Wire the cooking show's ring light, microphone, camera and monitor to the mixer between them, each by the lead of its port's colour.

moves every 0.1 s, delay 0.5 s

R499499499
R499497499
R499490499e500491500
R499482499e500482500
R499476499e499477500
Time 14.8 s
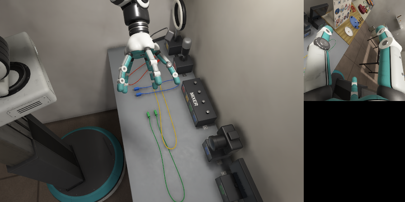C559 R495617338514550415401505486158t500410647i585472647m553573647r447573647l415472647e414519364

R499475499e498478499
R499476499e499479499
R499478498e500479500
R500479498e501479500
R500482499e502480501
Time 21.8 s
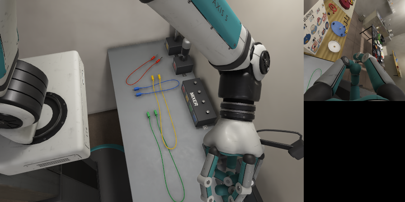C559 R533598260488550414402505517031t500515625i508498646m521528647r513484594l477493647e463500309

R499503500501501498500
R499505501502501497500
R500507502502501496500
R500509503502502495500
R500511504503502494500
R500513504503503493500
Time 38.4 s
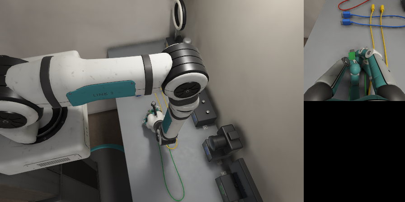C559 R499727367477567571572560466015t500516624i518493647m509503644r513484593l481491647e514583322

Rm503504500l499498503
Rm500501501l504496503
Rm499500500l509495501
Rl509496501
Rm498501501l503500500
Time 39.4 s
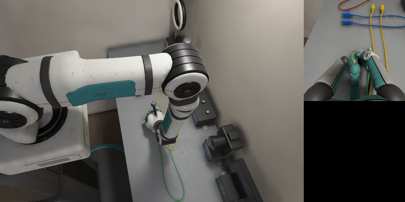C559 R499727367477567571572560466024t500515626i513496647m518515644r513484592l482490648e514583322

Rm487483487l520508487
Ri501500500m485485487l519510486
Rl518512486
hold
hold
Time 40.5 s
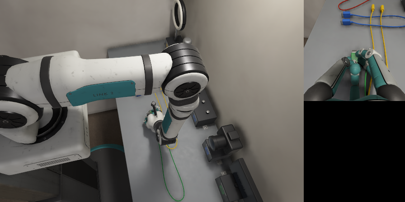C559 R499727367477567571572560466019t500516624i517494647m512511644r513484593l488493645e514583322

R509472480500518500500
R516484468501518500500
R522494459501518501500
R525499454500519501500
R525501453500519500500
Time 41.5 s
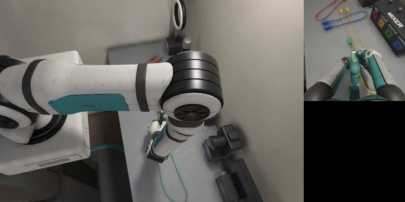C559 R511711346512567573547561436019t500516624i517494647m512511644r513484593l488493645e515568301

R526501455500518500500
R525502455500518500500
R526502455499519500500
R525502455499519500500
R526501455500519500500
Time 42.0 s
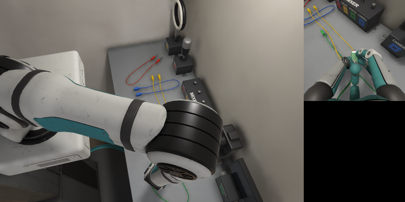C559 R526712321537566565522562424019t500516625i517494647m512511644r513484593l488493645e510569279

R526501456500519500500
R526501457500519500500
R526503460500519500500
R527506471500519500500
R527510483499519500500
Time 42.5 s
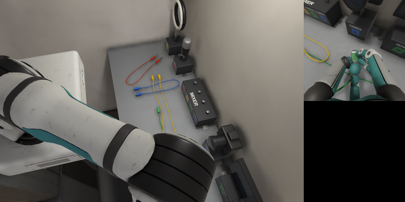C559 R540713295557567548495562421019t500516625i517494647m512511644r513484592l488493645e505570266

R524512495499516500500
R518510503499512500500
R509505504
R502501503500502499500
R499499500500501499500
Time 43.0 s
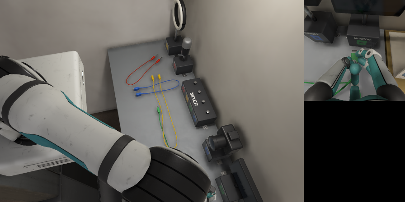C559 R556716274570567527468562429019t500516624i517494647m512511644r513484593l488493645e503572262

R499499500
hold
hold
hold
R499499501
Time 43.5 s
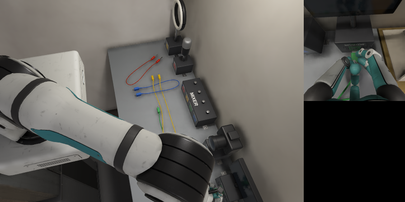C559 R563720274573566516458562434019t500516625i517494647m512511644r513484593l488493645e507577269

hold
R499499501
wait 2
R500499502498500500500
R502499503496499499500
R504499503496499499500
R504499502
R504498502
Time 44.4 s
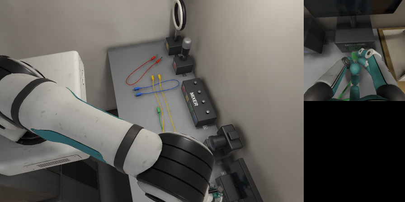C559 R563720274573566515458562434019t500516624i517494647m512511644r513484593l488493645e507577269

R505498501
R506498501
R507499502
R508499502
R509499502
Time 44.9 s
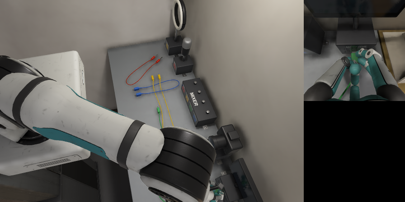C559 R564720275573567513458559431019t500516625i517494647m512511644r513484592l488494645e508577271

R509498502
R508499502
R506499501t500504495
R507498501t500504491i501498500
Ri502498501
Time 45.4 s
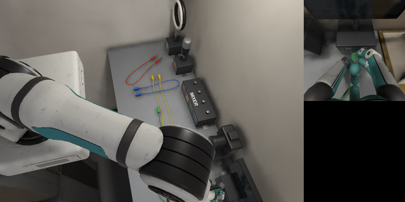C559 R565720275573567513458559431020t500516624i517494647m511513645r513484593l487497644e508577272

Rt500505490i503497501
Rt500504494i504496502
Rt500503499i505495503
hold
R503500500
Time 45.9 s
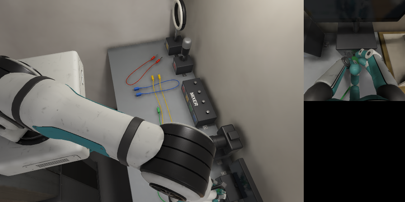C559 R566719276573567513458559431021t500516622i516495646m512513645r513484592l487497644e509577273

R499500499t500504498i501499501
R496500499t500507494i502499501
R493500498t500505495i502500500
R490500498t500504494i501501500l518509487
R490499498t500503497i500501500m483487488
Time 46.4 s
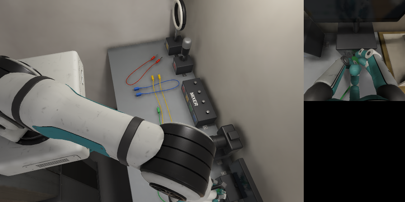C559 R566719276573567513458559431020t500516624i516495646m512513645r513483591l487497644e509576273

R493499499t500502497
hold
hold
hold
R492499498
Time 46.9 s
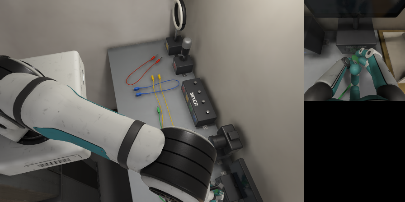C559 R563720275573567513459559431020t500517624i518494647m514511645r513484592l487496644e508577271

R484499496501500500500
R480500495
R480502496
R481508496
R485513497501500501500
R490515498
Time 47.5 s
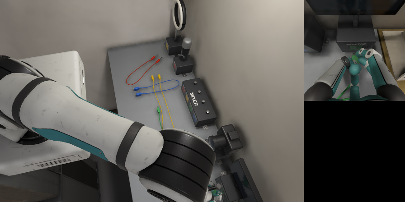C559 R561720275573567513459559431020t500516624i518494647m514511645r513484592l487496644e507577270

R494514499
R497509500
hold
hold
hold
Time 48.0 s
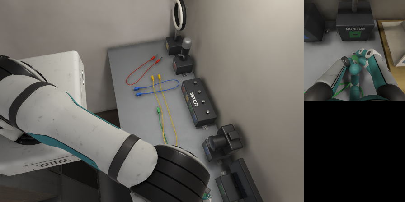C559 R552724272573567514458560432020t500516624i518494647m514511645r513484592l487496644e504580264

Rt500503497i491502500m497500497l502502496
Rm506509499l490497500
hold
Rm507508499l490497499
Ri497502498m503503501l490497499
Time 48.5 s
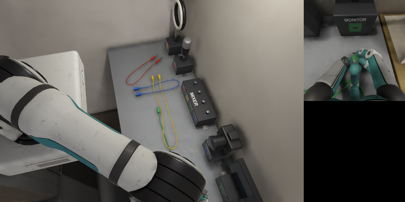C559 R550728272573567514458560432020t500516624i518494647m514511645r513484592l488496644e504584263

Ri496503497m499498501l495498499
Ri495504496l498499500
Rm497496500l501500500
Rt500504495i497504497
Rt500507491i498503498
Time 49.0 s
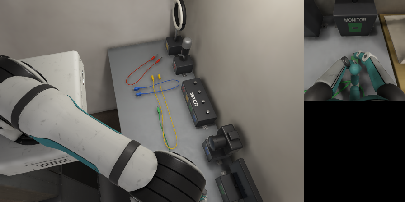C559 R550728272573567514458560432027t500516625i511496648m519519643r513484592l478493643e504584263

Rt500508486i499502500
Ri501501502
R498498500t500504494i503499503
R494493499t500502499i505498504
R490486498t500502501i505497504l501500501
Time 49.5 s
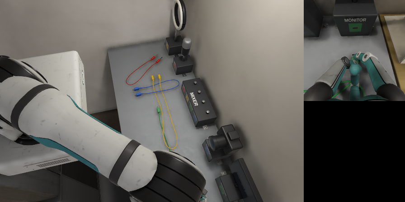C559 R550728272573567514458560432024t500516624i508498645m517516644r513484592l475492642e504584263

R481480496t500502500i502499501m499501501l501500502
R474478495i498500498m498502502l502501503
R470478495m497502502l502501503
R471481495l503501502
R476485495
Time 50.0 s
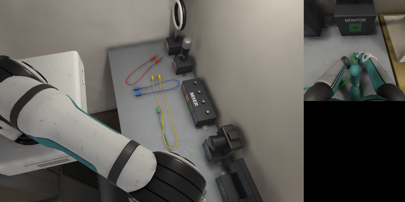C559 R549726272573567514458560432024t500517622i511497648m517516644r513484591l475492642e504583263

R483489497
R490494499m499500500l501500501
hold
hold
hold
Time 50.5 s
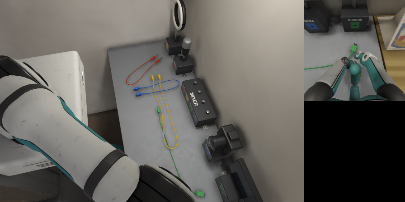C559 R535715269573567514458560432024t500516625i510497647m514518646r513484592l478493646e498573255

R498500506500507500500
R497501512500514500500
R496502516500517500500
R496502515500518500500
R496501514499518500500
R496501513499516500500
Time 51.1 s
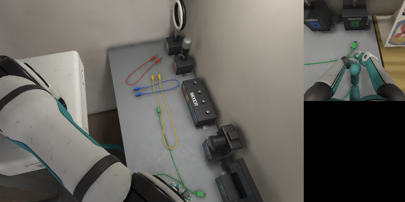C559 R532713268573567514458560432023t500516625i510497647m513518646r513483591l479493647e495570252

R497500508499510499500
R498499503
hold
hold
hold
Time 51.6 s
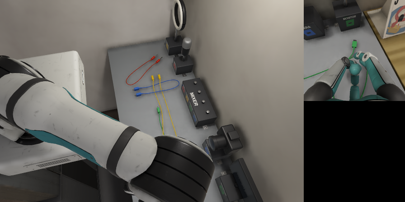C559 R531714275574567492440560448024t500516625i510497647m513518646r513484592l479493647e507574269

hold
Ri502500500
hold
hold
hold
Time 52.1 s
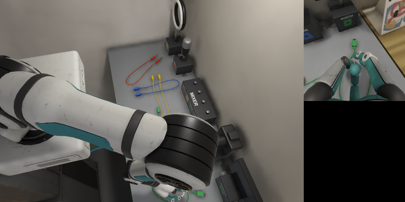C559 R530715277573567485436560453023t500516625i510497647m513518646r513483591l479493647e510575276

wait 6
R508501498
R517503496
R526505495501500501500
R531507494
R529512494
